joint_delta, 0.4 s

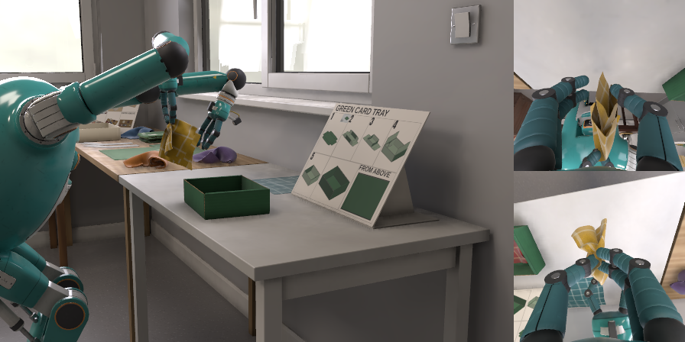R joints 146 47 -74 98 112 -98 -4, 460 -1 213, 6 0 -100, 2 100 0, 0, tips 0 -9 145, 12 4 145, -12 3 147. L joints 135 22 -85 27 -58 116 -46, 569 10 128, -48 -5 -88, 7 -100 2, 31, tips 0 25 145, 12 -23 147, -12 -24 147. Torso joints 272. Base. Camera 26 -1835 365, 36 92 -17, 93 -37 -1

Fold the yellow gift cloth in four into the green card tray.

Rt500512494i500494497m500489495 L482521504508550493573496t500498500i500501500m500502500 B500500500
